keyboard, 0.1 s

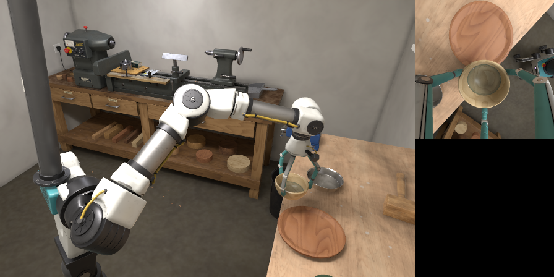R 310 671 803, 0 100 0, -99 0 16, 110, tips 0 -63 199, 53 30 199, -52 29 199. Base. Camera 903, 0 51 86, 100 -1 0

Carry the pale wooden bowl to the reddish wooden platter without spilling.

> x15 B -4 -11 -0.7
